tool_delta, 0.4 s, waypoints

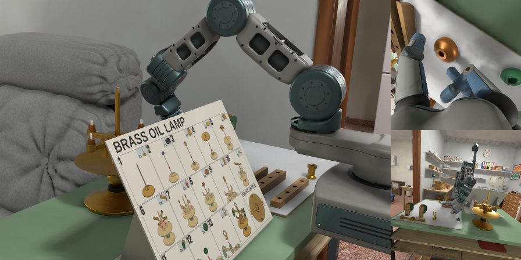R 30 471 1303, 45 89 9, -58 21 79, 62, tips 0 -94 158, -23 0 99, 0 -13 135, -124 0 137. Base. Camera 498, 1 26 96, 100 -4 0

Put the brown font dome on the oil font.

R509505520499499500499t500500500i500500500m500499500r499500498
